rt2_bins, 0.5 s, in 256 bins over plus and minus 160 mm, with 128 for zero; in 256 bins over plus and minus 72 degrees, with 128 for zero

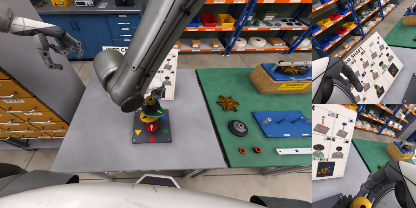R 435 63 231, 0 1 -100, 70 -72 0, 34, tips 14 25 134, 26 74 135, 7 75 135, -11 47 60. L 459 335 368, -11 -20 -97, -89 46 0, 34, tips 14 -16 125, 16 -86 126, 7 -47 80, -11 -44 71. Base. Head 6 53. Camera 128 11 616, 60 6 -80, 10 -100 0

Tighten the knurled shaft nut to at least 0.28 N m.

0 128 127 128 128 128 131 168 126 108 134 130 138 130 129 138 132 128 128 128 128 128 128 128 128 128 172 128 128 128 128 128 128 128 128 128 128 128 128 128 128 128 128 128
